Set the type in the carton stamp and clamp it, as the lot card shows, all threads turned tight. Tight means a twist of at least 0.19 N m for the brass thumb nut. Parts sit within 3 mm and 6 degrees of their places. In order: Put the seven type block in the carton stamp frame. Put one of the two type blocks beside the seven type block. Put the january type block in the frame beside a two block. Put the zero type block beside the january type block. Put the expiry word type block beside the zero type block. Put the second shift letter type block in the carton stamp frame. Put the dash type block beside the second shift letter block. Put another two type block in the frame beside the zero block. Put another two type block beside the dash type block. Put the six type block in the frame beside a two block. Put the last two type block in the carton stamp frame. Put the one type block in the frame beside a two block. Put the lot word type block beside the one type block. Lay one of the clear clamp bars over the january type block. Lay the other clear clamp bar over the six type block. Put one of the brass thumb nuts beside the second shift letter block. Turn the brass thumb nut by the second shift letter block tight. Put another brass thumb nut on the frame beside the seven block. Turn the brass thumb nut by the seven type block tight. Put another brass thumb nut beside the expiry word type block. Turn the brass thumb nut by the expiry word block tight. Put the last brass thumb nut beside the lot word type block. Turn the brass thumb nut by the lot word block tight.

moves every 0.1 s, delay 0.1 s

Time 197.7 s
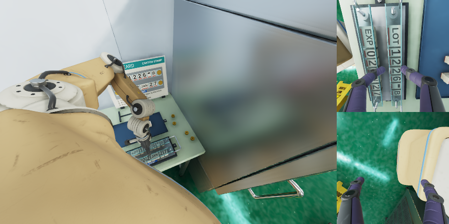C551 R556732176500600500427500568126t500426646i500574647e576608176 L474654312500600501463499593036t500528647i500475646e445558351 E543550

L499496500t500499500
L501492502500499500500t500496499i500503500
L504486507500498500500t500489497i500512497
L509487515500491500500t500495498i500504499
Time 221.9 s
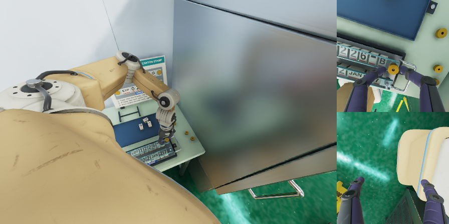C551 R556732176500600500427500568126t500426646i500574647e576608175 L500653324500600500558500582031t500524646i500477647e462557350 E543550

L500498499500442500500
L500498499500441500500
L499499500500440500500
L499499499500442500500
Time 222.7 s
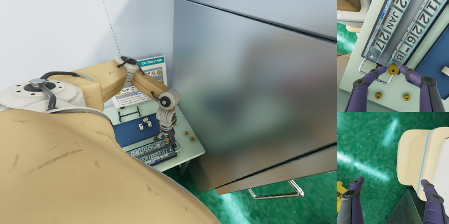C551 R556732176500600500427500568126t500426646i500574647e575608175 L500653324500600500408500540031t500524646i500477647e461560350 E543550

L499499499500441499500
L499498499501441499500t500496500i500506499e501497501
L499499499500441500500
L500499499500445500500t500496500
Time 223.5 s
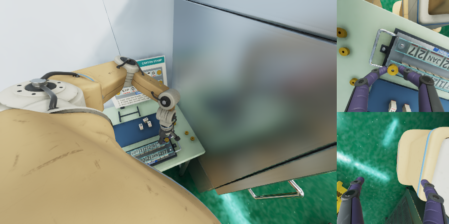C551 R556732176500600500427500568126t500426646i500574647e575608175 L500652324500600500429500429021t500519646i500482646e461560350 E543550

hold
L499499499500504500500t500488495i500520492
L499499499500525500500t500483493i500527488
L499498499500547500500i500527487
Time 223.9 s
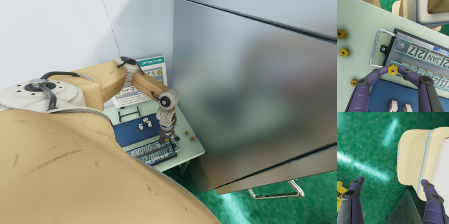C551 R555732176500600500427500568126t500426646i500574647e575608175 L500653324500600500424500435019t500518645i500482646e461560350 E543550

L499498499500556500500t500482493i500528487
L499499499500558500500i500527487
L499498499500560500500t500483493e505493501
L500498499500559500500t500484493i500526488
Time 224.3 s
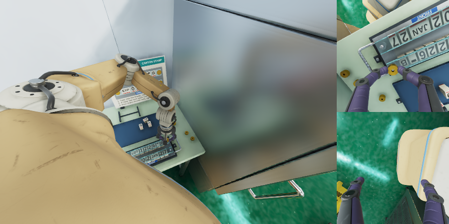C551 R555732176500600500427500568126t500426646i500574647e576608175 L500653324500600500403500525019t500518645i500483646e462558350 E543550

L500498499500558500500
L500498499500559500500i500525489e506494500
L500498499500559500500
L500498499500558500500
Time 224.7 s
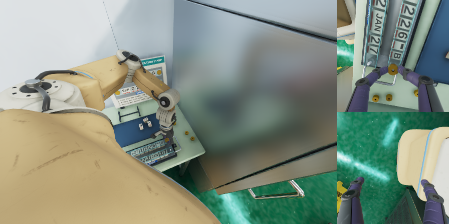C551 R556732176500600500427500568126t500426646i500574647e576608175 L500653324500600500449500586019t500518645i500483646e463556350 E543550

L500498499501557500500e506492501
L500498499501559500500
L500498499500560500500
L500498499500560500500
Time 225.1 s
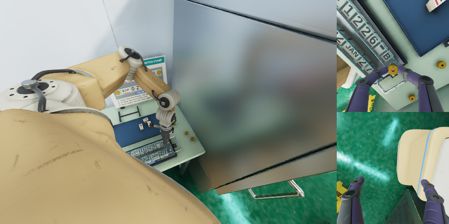C551 R556732176500600500427500568126t500426646i500574647e575608175 L500653324500600500534500594019t500518645i500483646e465553351 E543550

L500498498500559500500e507492500
L500498498500558500500
L500498498500558500500
L500498498500558500500
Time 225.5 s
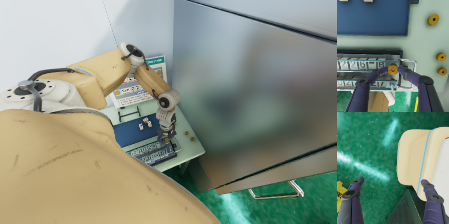C551 R556732176500600500427500568126t500426646i500574647e575608175 L500653324500600500595500533019t500518645i500483646e467550351 E543550

L500498498500559500500
L500498498500559500500t500485494i500524489e501499500
L500498498500558500500
L500498498500558500500e499500501
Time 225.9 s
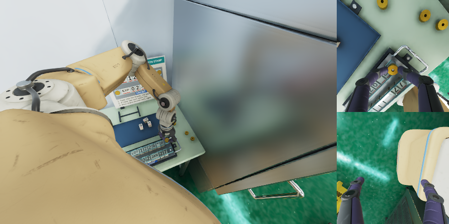C551 R556732176500600500427500568126t500426646i500574647e575608175 L500653324500600500585500447019t500518645i500483646e468549351 E543550

L499498498500558500500
L499498498500558500500t500489496i500518493
L499498498500560500500t500496499i500506498
L499499498500552500500t500501500i500499500
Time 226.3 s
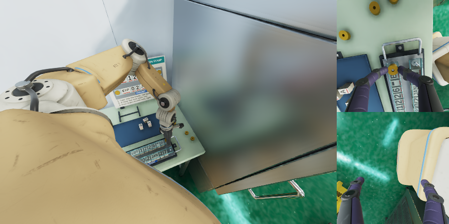C551 R555731176500600500427500568126t500426646i500574647e576608175 L500653324500600501512501401019t500518645i500482647e469548351 E543550

L499499499500509500500t500503500i500497500
L499498499500465500500t500504500i500497500
L499499499500445500500
L500499499500442500500t500501500
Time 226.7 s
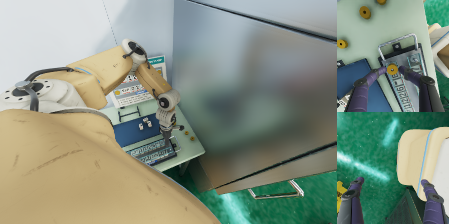C551 R555731176500600500427500568126t500426646i500574647e576608175 L500652324500600500518500402027t500522646i500478647e469548351 E543550

L500499500500440500500
L499499500500441500500i500499500
L499499499500442499500t500501500e496503500
L499499499501441500500
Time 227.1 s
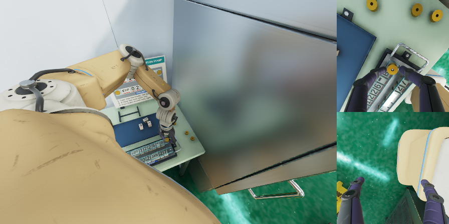C551 R556731176500600500427500568126t500426646i500574647e576608175 L500653324500600500588500452028t500522646i500478647e466551351 E543550

L500498499501441500500
L500499499500441500500
L499499499500443500500
L499499500500441500500
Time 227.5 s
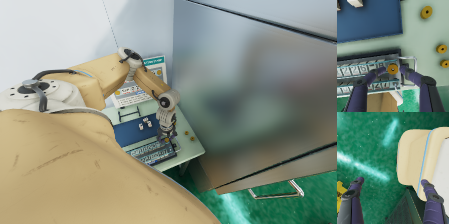C551 R555732176500600500427500568126t500426646i500574647e575608175 L500653324500600500588500548030t500523646i500477647e464555351 E543550

L500499499500441500500
L500499499500441500500e498505499
L500499499501441500500
L499498500501441500500
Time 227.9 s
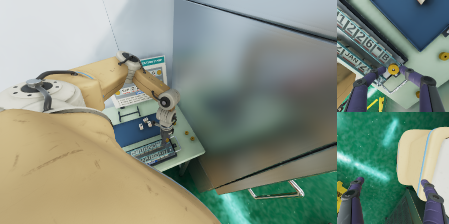C551 R556732176500600500427500568126t500426646i500574647e576608175 L500653324500600500528500596030t500523646i500477647e463557350 E543550

L499499499500441499500
L499499499500442499500e498503499
L500499499500441500500
L500498499500441500500
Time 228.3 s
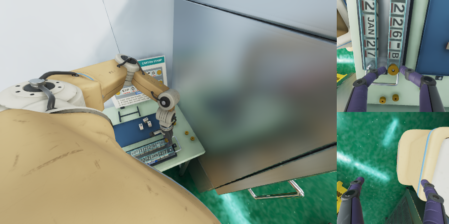C551 R556732176500600500427500568126t500426646i500574647e576608175 L500653324500600501443500582030t500523646i500477647e461559350 E543550

L499499499500442500500e498502500
L499499499500442499500e501496501
L500499499500441499500
L500499500500441500500t500495501i500507500
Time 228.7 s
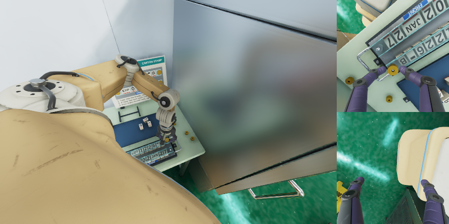C551 R556732176500600500427500568126t500426646i500574647e575608175 L500653324500600500400500496030t500523646i500477647e461560350 E543550

L499499500500442500500t500497500i500505499
L499498499500446500500t500489496i500519493
L499498499500467500500t500498499i500503499
L499499499500488500500t500488496i500518493
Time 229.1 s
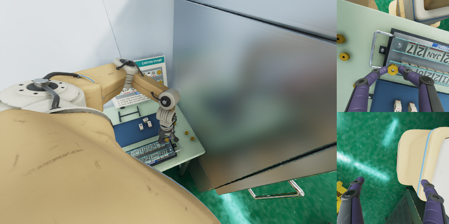C551 R555732176500600500427500568126t500426646i500574647e575608175 L500653324500600500428500431021t500519645i500482646e460562349 E543550

Lt500478491i500533484
Lt500471485i500541475
L499498499500503500500t500471485i500542474
L499498499500521500500t500471484i500542473e502496501
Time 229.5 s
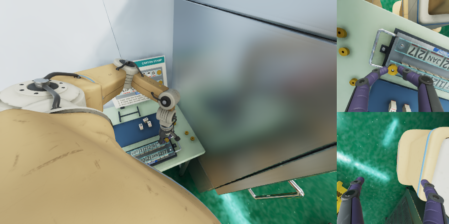C551 R556732176500600500427500568126t500426646i500574647e575608175 L500653324500600500428500431018t500517645i500483646e459562349 E543550

L499498499500540500500
L500498499500548500500i500543473
L500498499500549500500e504493502
L500498499500550500500
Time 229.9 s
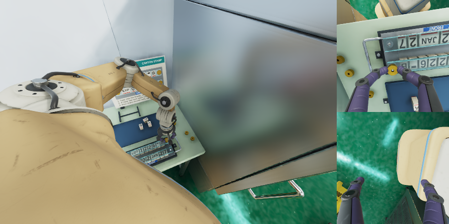C551 R555732176500600500427500568126t500426646i500574647e575608175 L500653324500600500400500490018t500517645i500483646e461560350 E543550

L500498499500550500500
L500498499500549500500
L500498499500549500500
L500498499500550500500e505493501
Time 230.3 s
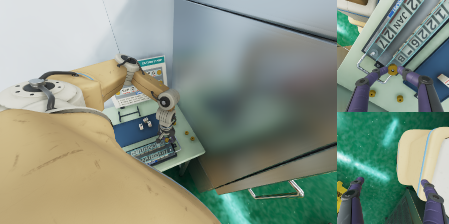C551 R556732176500600500427500568126t500426646i500574647e576608175 L500653324500600500416500554018t500517645i500483646e461559350 E543550

L500498499500550500500
L500498498500551500500
L500498498501549500500
L500498498501550500500
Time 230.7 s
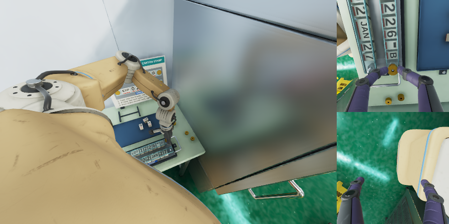C551 R556732176500600500427500568126t500426646i500574647e575608175 L500653324500600500485500599018t500517645i500483646e463556350 E543550

L500498498500550500500e507493500
L500498498500551501500
L500498498500550500500
L500498498500550500500
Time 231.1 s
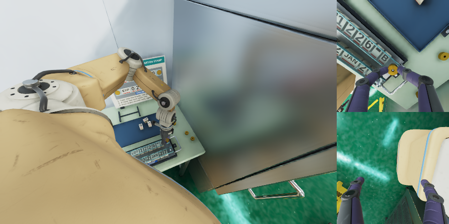C551 R555732176500600500427500568126t500426646i500574647e575608175 L500653324500600500556500583018t500517645i500483646e464554351 E543550

L500498498500551500500
L500498498500551500500e506493500
L500498498500550500500
L500498498500551500500
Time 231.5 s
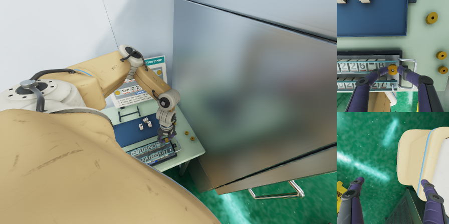C551 R556732176500600500427500568126t500426646i500574647e575608175 L500653324500600500598500521018t500517645i500483646e466551351 E543550

L499498498500548500500
L499498498500538500500
L499498498500526500500
L499498498500521500500
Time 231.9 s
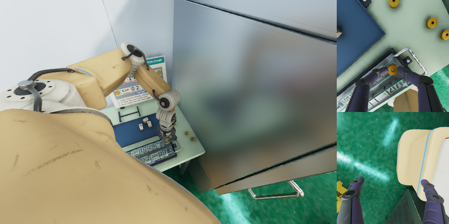C551 R555732176500600500427500568126t500426646i500574647e575608175 L500653324500600500595500469018t500517645i500483646e467550351 E543550

L499498498500519500500e504495500
L499498498500519500500
L499498498500519500500
L499498498500515500500
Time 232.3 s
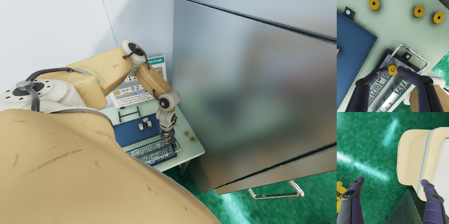C551 R555732176500600500427500568126t500426646i500574647e575608175 L500653324500600500582500443018t500517645i500483646e468549351 E543550

L499498499500509500500
L500498499500507500500
L500498499500507500500e498503500
L499499499500498500500e500500500
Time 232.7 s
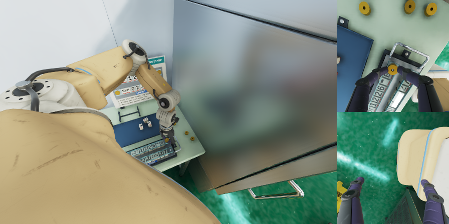C551 R555732176500600500427500568126t500426646i500574647e575608175 L500653324500600500573500432018t500517645i500483646e469548351 E543550

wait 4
Lt500481491i500530485
Lt500495499i500508498
Lt500501500i500499500
Lt500503500i500497500
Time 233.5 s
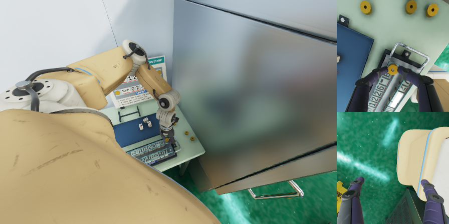C551 R555732176500600500427500568126t500426646i500574647e575608175 L500653324500600500575500434020t500518645i500482647e469548351 E543550

Lt500504500i500497500
hold
Lt500501500
Lt500501500i500498500
L500496501500499500500t500501500i500498500
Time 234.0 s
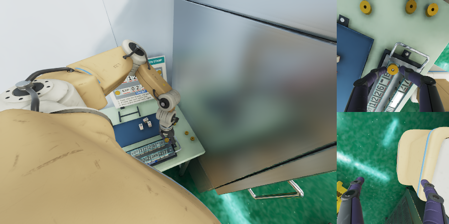C551 R556732176500600500427500568126t500426646i500574647e575608175 L500653324500600500575500434027t500522645i500479647e469548351 E543550

L502490505500496500500i500498500
L504487511500487500500t500501501
L508494522500469500500
L511502531500454500500t500501500
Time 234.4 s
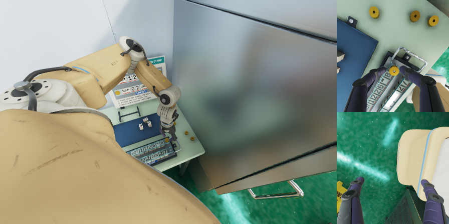C551 R556732176500600500427500568126t500426646i500574647e575608175 L502650330500600500589500454030t500524646i500477647e467546352 E543550

L511506534501448500500
L511506533501448500500
L511506533501448499500
L512505533501448499500
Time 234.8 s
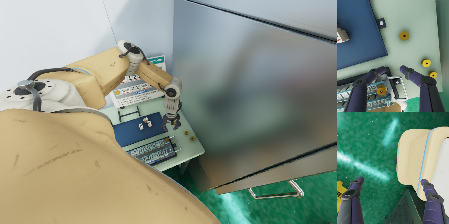C551 R556732176500600500427500568126t500426646i500574647e575608175 L507653342499600500598501521031t500524646i500477647e466549351 E543550

L512505534501447500500
L511507530501451500500
L508510524501459499500
L505511516501470499500
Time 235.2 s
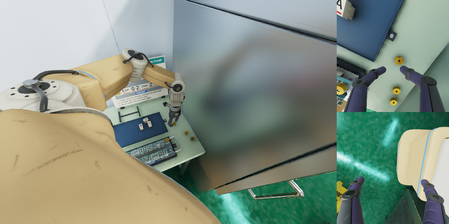C551 R555732176500600500427500568126t500426646i500574647e575608175 L512656357500600500555501583031t500524646i500477647e469554350 E543550

L503506507501485500500
L501502501501495500500
hold
hold
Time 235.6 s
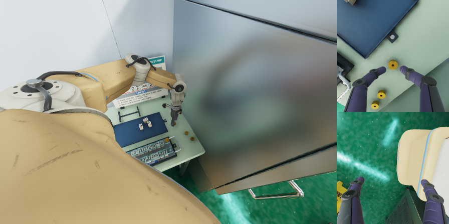C551 R555732176500600500427500568126t500426646i500574647e575608175 L513659360500600500537500593031t500524646i500477647e471558348 E543550

hold
L497502500
L496506501
L497509501
L499509499t500496500i500505500
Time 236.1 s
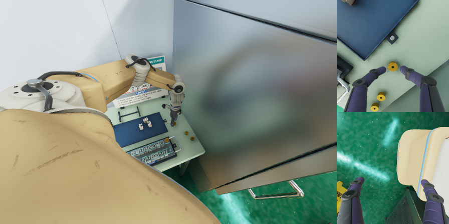C551 R555732176500600500427500568126t500426646i500574647e575608175 L512662360500600500537500593031t500524646i500477647e471560348 E543550

L499505499
L499501499t500496500i500505500
Lt500496500i500504500
Lt500498499i500505498
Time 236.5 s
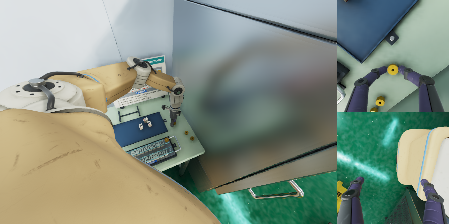C551 R555732176500600500427500568126t500426646i500574647e575608175 L512664360500600500537500593023t500521646i500481647e471561347 E543550

Lt500494498i500511496
L499497498500499500500t500492497i500514495
L499486493500491500500t500491497e496491504
L498475486500480500500t500490497i500513496
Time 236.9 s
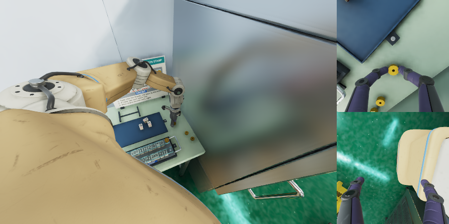C551 R555732176500600500427500568126t500426646i500574647e575608175 L512663360500600500535500594021t500520646i500483646e471561347 E543550

L496476474500466500500t500489496i500514495
L494481463500454500500
L493483457499448500500i500515494
L494484458499449500500e495499501
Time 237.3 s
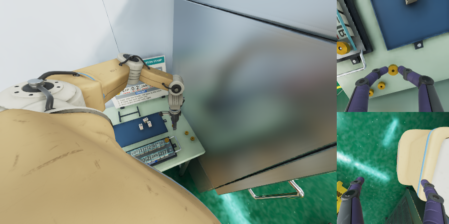C551 R555732176500600500427500568126t500426646i500574647e575608175 L511654348500600501479499598020t500519645i500483646e465558350 E543550

L495485457499447500500e504493501
L495485457499447500500e511488501
L494484457499448500500e517482501
L493485457499449501500e523482499
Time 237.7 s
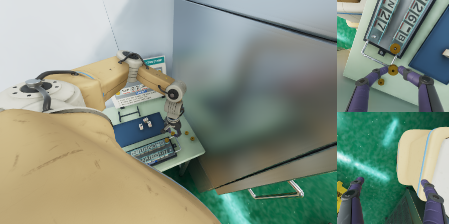C551 R555732176500600500427500568126t500426646i500574647e575608175 L508647329501600501416500554020t500519645i500483646e465556350 E543550

L493489458499449501500e525489496
L494495463499454500500e524494494
L496505473499463500500e517504494
L498513486499474500500e509512494
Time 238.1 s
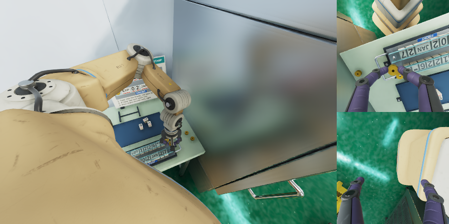C551 R555732176500600500427500568126t500426646i500574647e575608175 L506644313501600501401501485020t500519645i500483646e475550349 E543550

L498511494499486500500
L499504498
Lt500492497i500513495
L499499499500500500500t500495499i500508498
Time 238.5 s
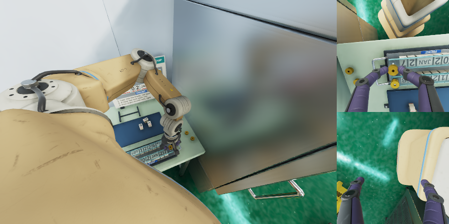C551 R556732176500600500427500568126t500426646i500574647e576608175 L506648310500600500405500467020t500519645i500483646e477554348 E543550

Lt500496499i500506498
hold
hold
L499499498
L499500497
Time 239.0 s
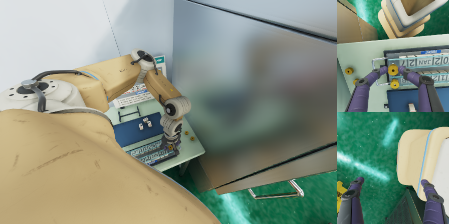C551 R555732176500600500427500568126t500426646i500574647e575608175 L506648310500600500406500467021t500520646i500482647e477554348 E543550

hold
Li500508497
Lt500495498
Lt500494498i500509497
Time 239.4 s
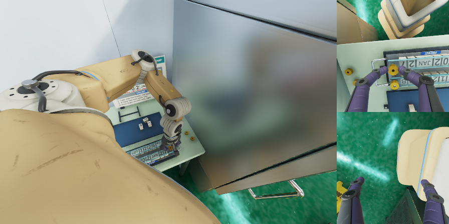C551 R555732176500600500427500568126t500426646i500574647e575608175 L506649310500600500406500467021t500520646i500482646e477554347 E543550

hold
Lt500493498
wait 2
L500500500
hold
L499500500
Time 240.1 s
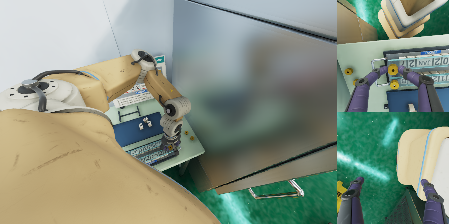C551 R555732176500600500427500568126t500426646i500574647e575608175 L506649310500600500405500467021t500519646i500482646e477554347 E543550

L499502500
L499503499
L500503499
L500503500
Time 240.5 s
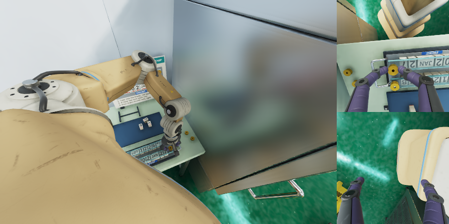C551 R555732176500600500427500568126t500426646i500574647e575608175 L506650310500600500405500467021t500519646i500482646e477555347 E543550

L499503499
L499502499
hold
hold
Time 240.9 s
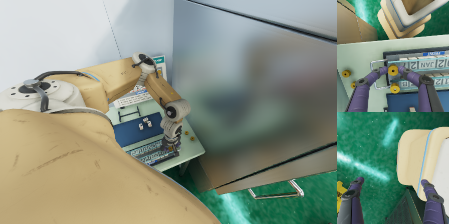C551 R555732176500600500427500568126t500426646i500574647e576608175 L506652310500600500405500467020t500519646i500482646e477556347 E543550

L499500500500524500500t500492497i500511496
L499500499500548500500t500495498i500507498
L499499499500556500500e506493499
L500499499500556500500t500493498i500509498
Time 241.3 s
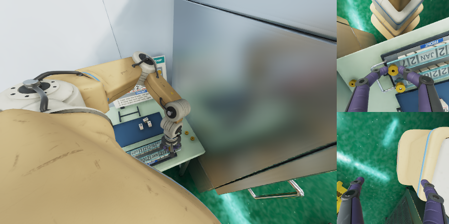C551 R556732176500600500427500568126t500426646i500574647e575608175 L506652310500600500401500513020t500519646i500483646e479555347 E543550

L500500499500557500500t500492498i500510497
L499500499500557500500t500490497i500511496e505493500
L499499499500556500500t500489496i500512495
L500499499500557500500t500488496i500514495
